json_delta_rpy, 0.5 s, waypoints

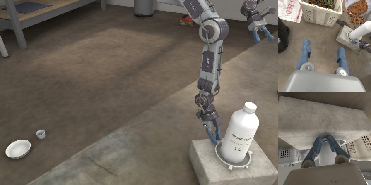R 373 -349 118, 53 -19 -83, 34 94 0, 11. L 387 82 423, 67 -41 -62, -53 -85 0, 72. Base. Camera 473 -1067 810, -46 67 -58, 82 58 1

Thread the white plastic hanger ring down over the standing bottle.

{"right": {"position": {"x": -0.4, "y": 0.0, "z": -1.9}, "grip": 0.00}, "left": {"position": {"x": 0.2, "y": 0.0, "z": 0.2}, "rotation": {"roll": 0.1, "pitch": 0.0, "yaw": 0.0}}, "base": {"forward": -0.2, "left": -0.1, "turn_left": 0.0}}
